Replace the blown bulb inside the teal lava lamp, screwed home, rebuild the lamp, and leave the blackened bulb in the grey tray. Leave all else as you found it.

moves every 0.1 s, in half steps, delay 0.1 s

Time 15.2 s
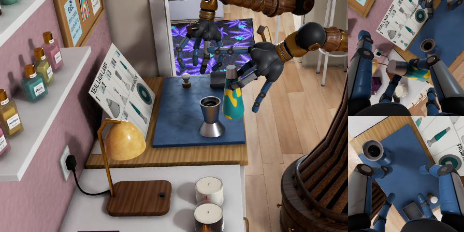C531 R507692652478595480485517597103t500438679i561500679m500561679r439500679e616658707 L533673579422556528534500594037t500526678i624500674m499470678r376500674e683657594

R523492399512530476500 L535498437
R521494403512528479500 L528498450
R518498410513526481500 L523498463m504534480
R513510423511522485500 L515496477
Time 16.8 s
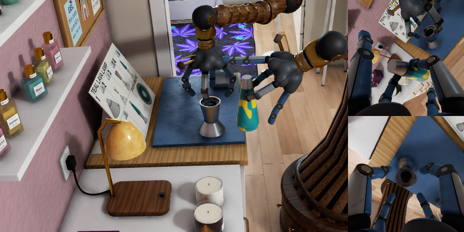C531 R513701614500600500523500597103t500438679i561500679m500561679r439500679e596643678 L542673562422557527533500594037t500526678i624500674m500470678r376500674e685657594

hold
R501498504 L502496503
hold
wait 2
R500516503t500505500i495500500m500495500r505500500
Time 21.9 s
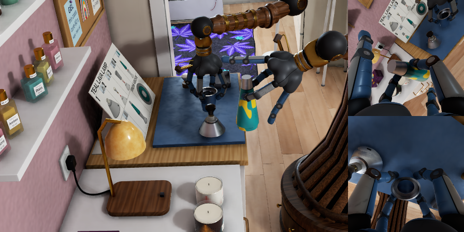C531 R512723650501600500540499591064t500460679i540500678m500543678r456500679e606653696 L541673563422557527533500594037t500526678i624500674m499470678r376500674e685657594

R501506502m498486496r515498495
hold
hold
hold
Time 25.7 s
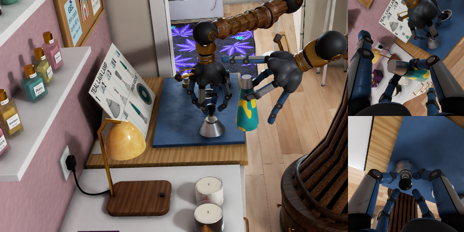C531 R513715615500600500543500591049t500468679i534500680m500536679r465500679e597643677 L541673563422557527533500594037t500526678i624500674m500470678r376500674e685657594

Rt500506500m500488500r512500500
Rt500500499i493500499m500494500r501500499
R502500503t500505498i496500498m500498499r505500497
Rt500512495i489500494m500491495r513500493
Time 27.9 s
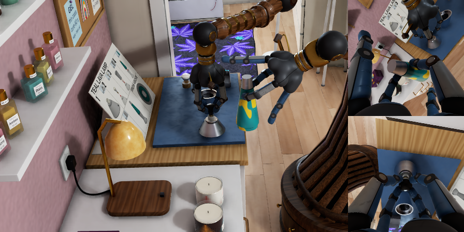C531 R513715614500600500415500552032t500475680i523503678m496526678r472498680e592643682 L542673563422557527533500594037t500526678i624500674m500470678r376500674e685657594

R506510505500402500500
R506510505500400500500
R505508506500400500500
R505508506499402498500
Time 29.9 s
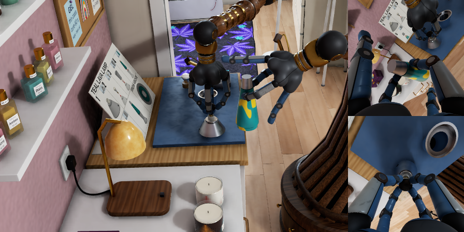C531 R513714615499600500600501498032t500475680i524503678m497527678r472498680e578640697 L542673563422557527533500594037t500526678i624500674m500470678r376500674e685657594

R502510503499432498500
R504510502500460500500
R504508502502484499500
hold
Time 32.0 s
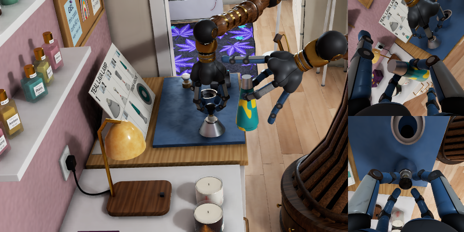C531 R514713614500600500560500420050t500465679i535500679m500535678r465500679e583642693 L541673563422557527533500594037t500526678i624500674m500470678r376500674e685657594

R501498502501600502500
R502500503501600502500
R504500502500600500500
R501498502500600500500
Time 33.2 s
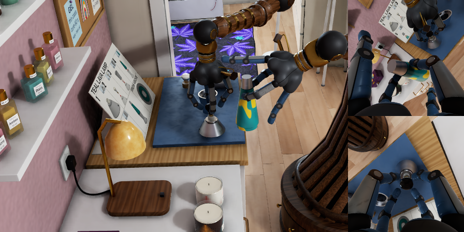C531 R513713614500600500400500502050t500465679i535500679m500535678r465500679e591643685 L541673563422557527533500594037t500526678i624500674m500470678r376500674e685657594

R502498503501600502500
R504498502500586503500
R504498502498566501500
R502498503500538500500
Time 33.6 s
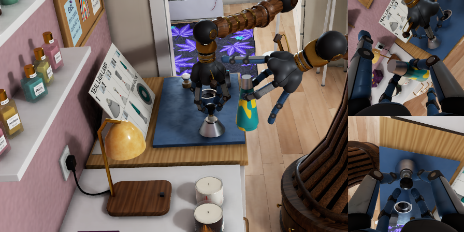C531 R514713614500600500431500572050t500465679i535500679m500535678r465500679e594644682 L541673563422557527533500594037t500526678i624500674m500470678r376500674e685657594

R501498502500514500500
hold
hold
R501500504t500502500i499500500m500499500r502500500
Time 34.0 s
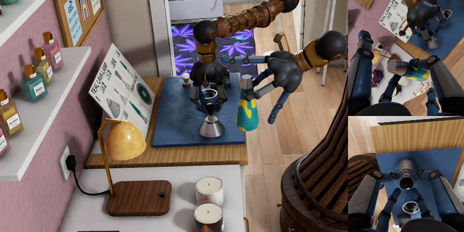C531 R514713614500600500440500580050t500465679i535500679m500535678r465500679e594644681 L541673563422557527533500594037t500526678i624500674m500470678r376500674e685657594

R501502504t500507500i493500500m500494500r508500500
Rt500512500i489500500m500489500r512500500 Lt500478487m501534479
R501498502t500512500i488500500m500489500r513500500
Rt500504500i495500500m500488500r512500499
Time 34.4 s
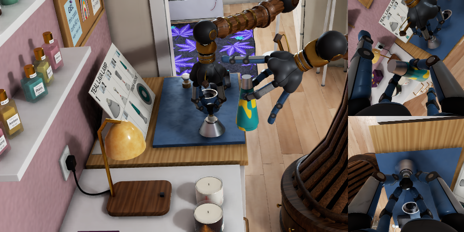C531 R513714614500600500440500580036t500473680i529500679m500528679r473500680e594644681 L541673563422557527533500594037t500526678i624500674m500470678r376500674e685657594

R500500503t500504497i494500497m500496497r506500496
R500506503t500510494i486499492m501487492r514500491
R501508502t500517491i478500488m500481488r521500487
R501508502t500517491i477500487m501479488r523500487
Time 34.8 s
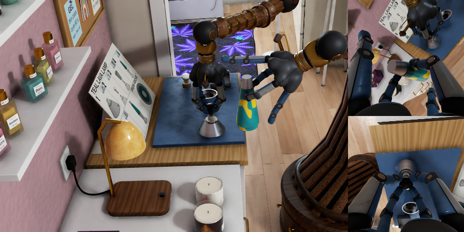C531 R513714614500600500440500580033t500474679i527500679m499526678r474500679e594643681 L542673563422557527533500594037t500526678i624500674m499470678r376500674e685657594

R501510504500496500500i478500488
R501510504500476500500
R501510504501452502500i478499489
R501510504501428502500
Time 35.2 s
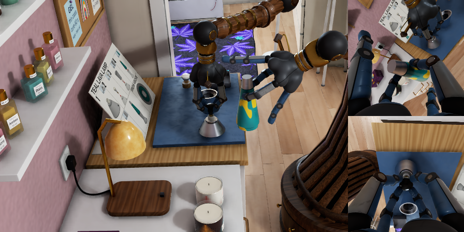C531 R513714614500600500430500572033t500474679i527501678m499526678r474500679e593643681 L542673563422557527533500594037t500526678i624500674m499470678r376500674e685657594

R501510504500410500500
R502508503500402500500
R502508503500402500500
R501510502500402500500
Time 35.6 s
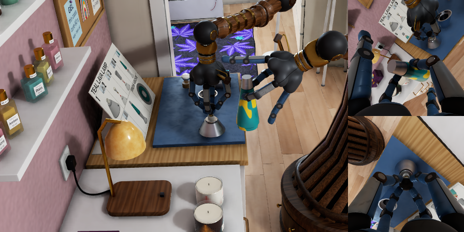C531 R513714614500600500401500512033t500474679i527501678m499526678r474500679e592643684 L542673563422557527533500594037t500526678i624500674m499470678r376500674e685657594

R502508503500402500500
R502508503500402500500
R501508502500402500500
R502508503500402500500i478497488m503480489r522501488
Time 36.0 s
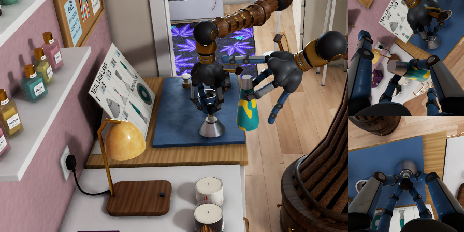C531 R513714614500600500424500435033t500474679i527501678m499526678r474500679e588643687 L542673563422557527533500594037t500526678i624500674m499470678r376500674e685657594

R502508503500402500500
R502508503500400500500 Lm503535479
R502508503500398500500
R504508502500398500500
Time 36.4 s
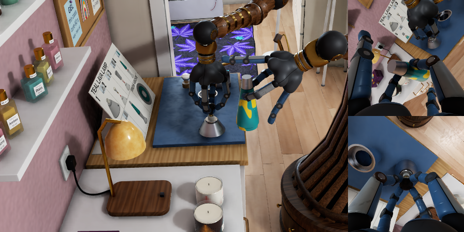C531 R513714614500600500490500400033t500474679i527500678m500526678r475500678e585642690 L542673563422557527533500594037t500526678i624500674m500470678r376500674e685657594

R504508502500398500500
R504508502499398498500
R504508505499396498500
R504508505500396500500
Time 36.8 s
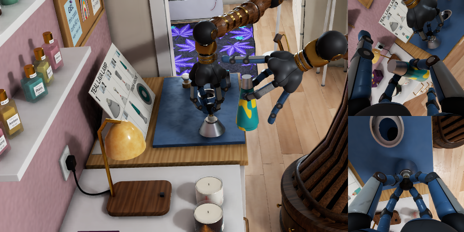C531 R513714614500600500563500422033t500474678i527500678m500527678r475500678e582641693 L542673563422557527533500594037t500526678i624500674m500470678r376500674e685657594

R505508504500398500500
R505508504500398500500
R504508505499396498500
R504508505499396498500
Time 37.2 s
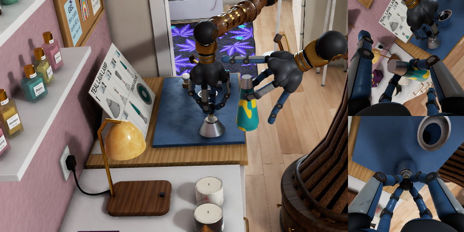C531 R513714614500600500599500489033t500474678i527500678m500527678r475500678e578640696 L542673563422557527533500594037t500526678i624500674m500470678r376500674e685657594

R504508505500398500500
R504508505500408500500
R504508505499426498500
R502508506499452498500
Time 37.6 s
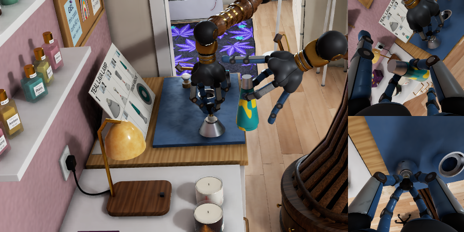C531 R513714614499600500587500549033t500475678i527500678m500527678r475501678e575638698 L542673563422557527533500594037t500526678i624500674m500470678r376500674e685657594

R502508506500478500500
hold
hold
Rt500512495i483498492m502484493r517499492
R502504503t500504499i494499498m501494498r506500498
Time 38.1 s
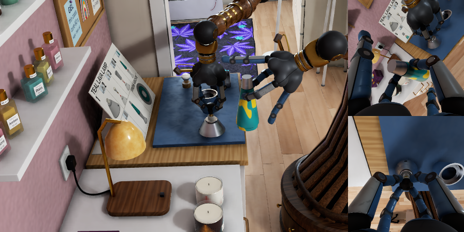C531 R513714614500600500579501562033t500474679i527500678m500527678r474500679e574638699 L542673563422557527533500594037t500526678i624500674m500470678r376500674e685657594

R502502503t500499500i501500500m500501500r499500500
R502500506502504499500i501500500
R502498506500520500500t500498499i501500499m500502499r499500499
R502496506500540500500t500498499i502500499r499500499
R502494503500568500500t500494499i506500500m500506500r494499499
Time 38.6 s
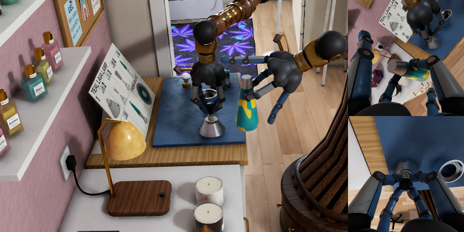C531 R513714615500600500585500553038t500471679i529500678m499529678r471501679e575638699 L541673563422557527533500594037t500526678i624500674m500470678r376500674e685657594

R502492503500592500500t500494500r493499500
R502496503500600500500m501504501r494499500
R503498500500602500500r498500501
R501500502500602500500
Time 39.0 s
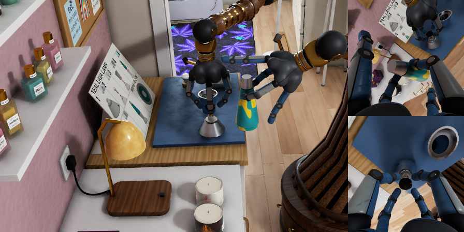C531 R513713615500600500599500487049t500465678i534500679m500534678r465500679e578640697 L542673563422557527533500594037t500526678i624500674m500470678r376500674e685657594

R501498502501600502500
R502498503501600502500
R502498503500602500500
R502500503500602500500
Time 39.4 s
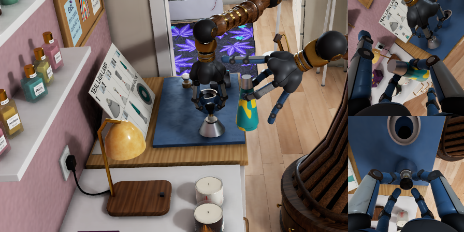C531 R513713615500600500553500415050t500465679i534500679m500534679r465500679e583642693 L541673563422557527533500594037t500526678i624500674m500470678r376500674e685657594

R503498500500602500500
R501498502500600500500
R502498503500596500500
R502500503500596500500
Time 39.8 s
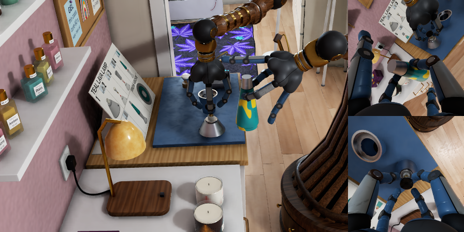C531 R513713615500600500479500402050t500465679i534500679m500534679r465500679e586643690 L541673563422557527533500594037t500526678i624500674m500470678r376500674e685657594

R501498502500596500500
R501498502500596500500
R502498503501596502500
R502498503500596500500
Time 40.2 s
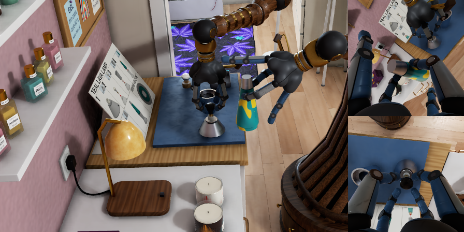C531 R513713615500600500424500435050t500465679i534500679m500534679r465500679e588643688 L541673563422557527533500594037t500526678i624500674m500470678r376500674e685657594

R501498502500596500500
R503498500500596500500
R502498503501598502500
R502498503500598500500
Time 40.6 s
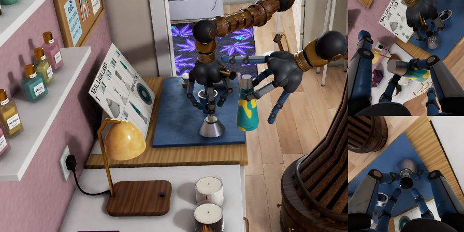C531 R513713615500600500400500504050t500465679i534500679m500534679r465500679e591643685 L541673563422557527533500594037t500526678i624500674m500470678r376500674e685657594

R502498503500596500500
R502498503500588500500
R501498502501572502500
R501498502501548502500
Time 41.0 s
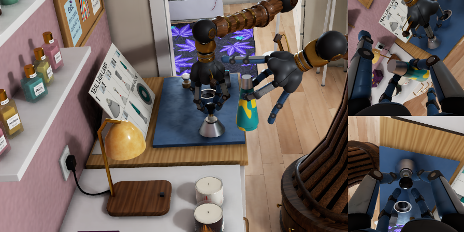C531 R513713615501600500426501568050t500465679i534500679m500534679r465500679e593643682 L541673563422557527533500594037t500526678i624500674m500470678r376500674e685657594

R502498503498522501500
R502498503
hold
hold
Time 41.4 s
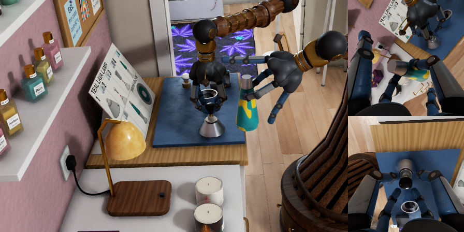C531 R513713615500600500438500578050t500465679i534500679m500534679r465500679e594644681 L541673563422557527533500594037t500526678i624500674m500470678r376500674e685657594

R503500500t500504500i496500500m500496500r506500499
Rt500510500i490500500m500490500r512500499
R503500500t500511500i489500500m500489500r513500499
Rt500512500i488500500m500488500r512500500
Rt500502498i496500498m500497498r504499498
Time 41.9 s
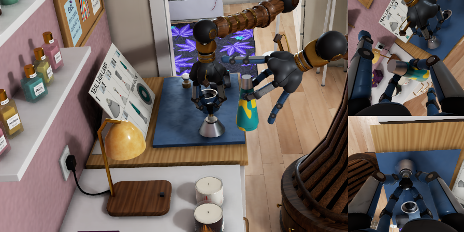C531 R513713614500600500438500578036t500472679i528500679m500528679r473500679e594644681 L541673563422557527533500594037t500526678i624500674m500470678r376500674e685657594

Rt500507495i488499493m500488493r512499493
R500506503t500513491i480499487m500480487r520499487
R501508502t500513493i481499489m499482490r519499489
R501508502501500502500t500511495i485500492m500486493r516500492
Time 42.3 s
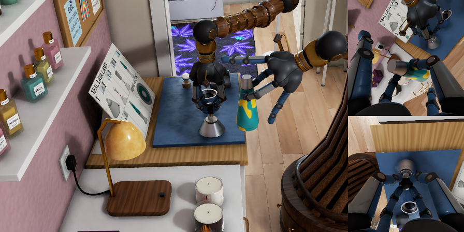C531 R513713614500600500438500578033t500473679i527500679m500526678r474500679e594643681 L541673563422557527533500594037t500526678i624500674m500470678r376500674e685657594

R501510502501496502500t500512494i483499491m500484492r518500491
R502510503500476500500t500513493i481499490m500482490r520500489
R502510503500452500500t500514493i480498490m501480490r521500489
R502510503500428500500
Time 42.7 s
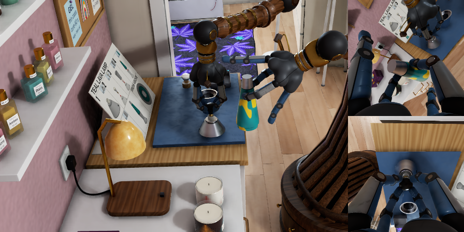C531 R513714614500600500432500573033t500474678i526501678m500526678r474500678e593643681 L542673563422557527533500594037t500526678i624500674m500470678r376500674e685657594

R502508503500410500500m501481490
R502508503500404500500
R502510503500402500500
R502510503500402500500
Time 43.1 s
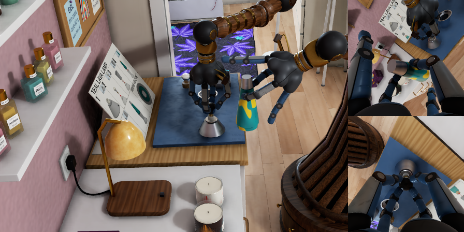C531 R513714614500600500401500510033t500474678i526501678m500526678r474500678e591643684 L542673563422557527533500594037t500526678i624500674m500470678r376500674e685657594

R502508503500402500500
R502508503500402500500
R502508503500402500500
R502508503500402500500
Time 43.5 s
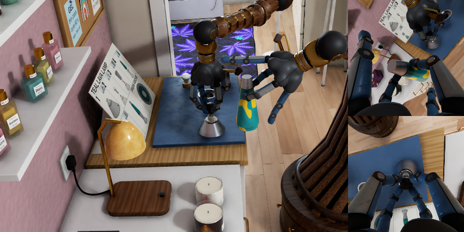C531 R513714614500600500420500440033t500474678i526501678m500526678r474500678e588643687 L542673563422557527533500594037t500526678i624500674m500470678r376500674e685657594

R502508503500402500500
R502508503500402500500
R502508503500400500500i480497490m501481490
R502508503500398500500
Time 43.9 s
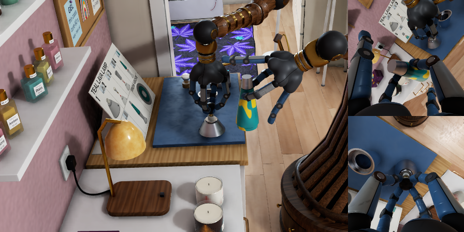C531 R513714614500600500482500402033t500474678i526501678m500526678r474500678e585642690 L542673563422557527533500594037t500526678i623500674m500470678r377500674e685657594

R502508503500396500500
R502508503499396498500
R502508503500398500500
R502508503500398500500 Lt500478488m501535479
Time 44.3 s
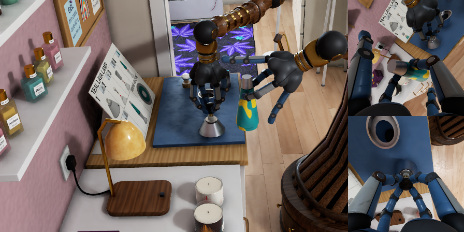C531 R513713614500600500548500413033t500474678i526501678m500526678r474500678e583642692 L542673563422557527533500594037t500526678i623500674m500470678r377500674e685657594

R501508504500396500500
R501508504500396500500
R502508503500398500500
R502508503499398498500i480496490r521500489
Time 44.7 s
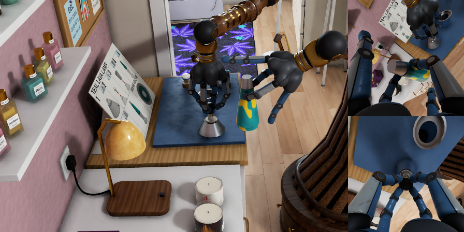C531 R513713614499600500598501481033t500474678i526501678m500526678r474500678e578640696 L542673563422557527533500594037t500526678i623500674m499470678r377500674e685657594

R501508504499396498500
R502508503500408500500
R502508503500426500500
R501508502500452500500
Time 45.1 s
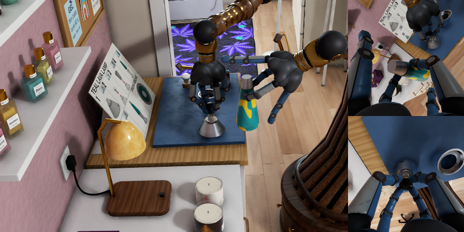C531 R513713614499600500586500551033t500474678i526501678m500526678r474500678e575638699 L542673563422557527533500594037t500526678i623500674m499470678r377500674e685657594

R501510502500478500500
hold
hold
R502508503t500510495i485496493m501485493r516500492
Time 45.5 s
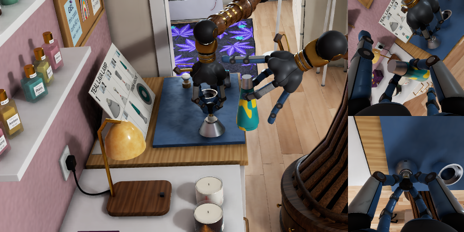C531 R513713614500600500577500563033t500474678i526501678m500526678r474500678e574638699 L542673563422557527533500594037t500526678i623500675m499470678r377500675e685657594

R502504503t500503499i495499498m500495498r506500498
R501502502t500499500i501500500m500501500r499500500
R501500502500504500500t500499500i501500500m500501500r499500500
R502498503500520500500t500498500i501500500m500501500r499500500
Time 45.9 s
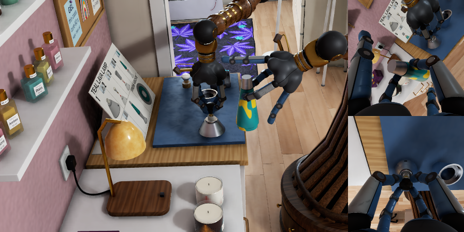C531 R513713614500600500578500563036t500472678i528501678m500528678r472501678e574638699 L541673563422557527533500594037t500526678i623500675m499470678r377500675e685657594

R502496503500540500500t500498500i502500500m500502500r498499500
R502494503500568500500t500495500i505500500m500505500r495499500
R503492500500592500500t500495500i505499500m500505500r494499500
R501494502500600500500i504499500
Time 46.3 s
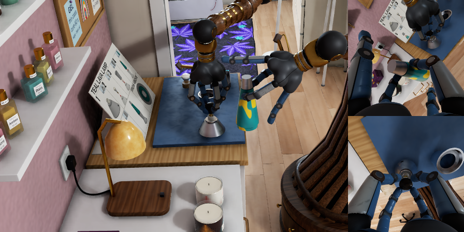C531 R513713614500600500596500527043t500468678i531501678m500531678r469500678e576639698 L541673563422557527533500594037t500526678i623500675m499470678r377500675e685657594

R504498502500602500500i503499500
R502500503501602502500m500501500
R501498502501602502500
R503498500500602500500
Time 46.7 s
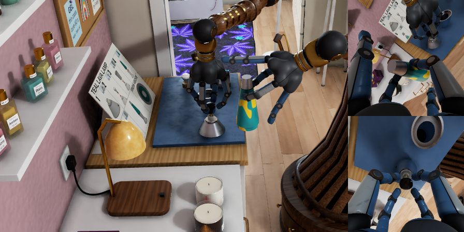C531 R513712614500600500587500451048t500466678i534500678m500534678r465500679e580641695 L542673563422557527533500594037t500526678i623500675m499470678r377500675e685657594

R502500503500602500500
R502500503501600502500
R501498502501596502500 Lm503535479
R501498502500596500500
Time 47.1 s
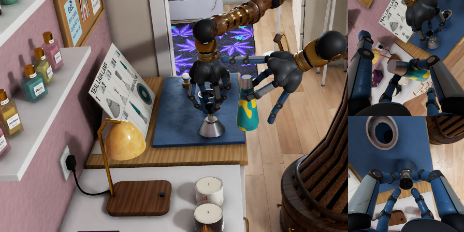C531 R513712614500600500528500404049t500466678i535500678m500534678r465500679e584642692 L541673563422557527533500594037t500526678i623500675m499470678r377500675e685657594

R502498503500598500500
R504498502500596500500
R502498503500596500500
R502498503500598500500
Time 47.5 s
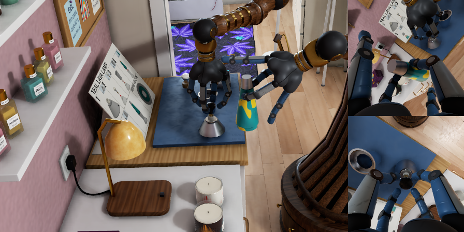C531 R513712614500600500455500411049t500466678i535500678m500534678r465500679e587643689 L541673563422557527533500594037t500526678i623500675m500470678r377500675e685657594

R501498502501596502500
R501498502501596502500
R502498503500596500500
R502498503500596500500
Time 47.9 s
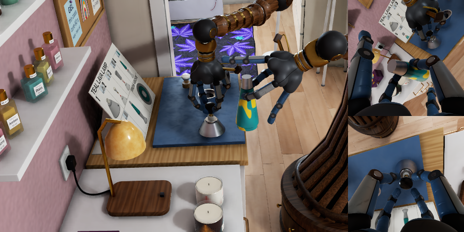C531 R513712614501600500403501474049t500466678i535500678m500534678r465500679e590643685 L541673563422557527533500594037t500526678i623500675m500470678r377500675e685657594

R501498502501598502500
R501498502500598503500
R501498502498596501500
R502498503500590500500
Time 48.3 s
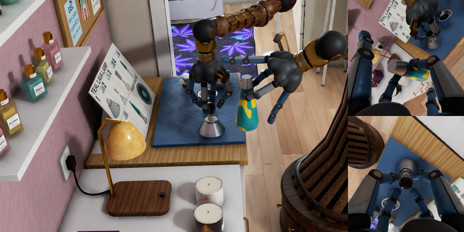C531 R513712614500600500408500538049t500466678i535500678m500534678r465500679e592643683 L541673563422557527533500594037t500526678i623500675m500470678r377500675e685657594

R502498503500574500500
R502498503501552502500
R503498500501524502500
R503498500
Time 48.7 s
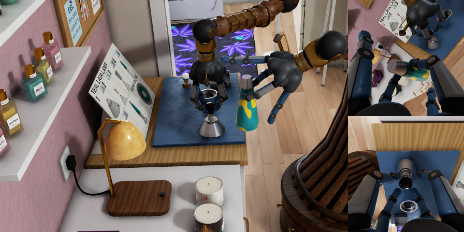C531 R513712614500600501437500578049t500466678i535500678m500534678r465500679e594643681 L541673563422557527533500594037t500526678i623500675m500470678r377500675e685657594

hold
hold
R501500504t500503500i497500500m500497500r504500500
Rt500509500i491500500m500491500r510500500
R502500503t500511501i489500501m500489501r512500500
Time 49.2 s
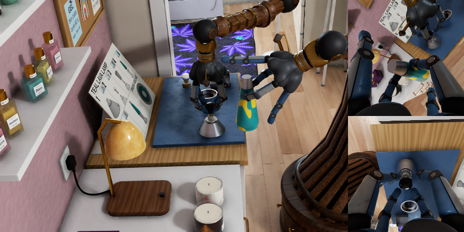C531 R513713615500600501437499578046t500468678i533500678m500533678r467500679e594643681 L541673563422557527533500594037t500526678i623500675m500470678r377500675e685657594

Rt500511501i489500501m500489501r512500500
R502500503t500500499i494500500m500492500r502500500
Rt500506495i492500494m500491494r509499494
R501508504t500512492i484500489m500483489r518499489
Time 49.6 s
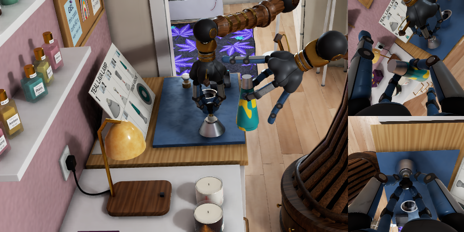C531 R513712614500600500437499578035t500472680i527500680m500526681r473500680e594643681 L542673563422557527533500594037t500526678i623500675m500470678r377500675e685657594

R502510503t500517491i478500486m500479486r523500486
R502510503i479500489m500480488r522500488
R502510503500498500500m500480489r521500489
R502510503500478500500t500515493
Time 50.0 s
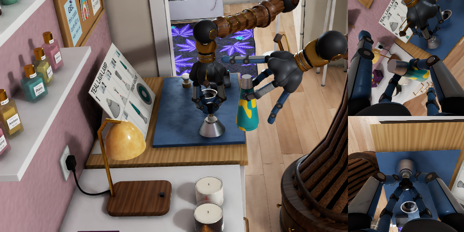C531 R513713614500600500436500577032t500474678i526500678m500526678r474500678e594643681 L542673563422557527533500594037t500526678i623500675m500470678r377500675e685657594

R502510503500452500500
R502510503500428500500
R502510503500410500500
R501510504500404500500
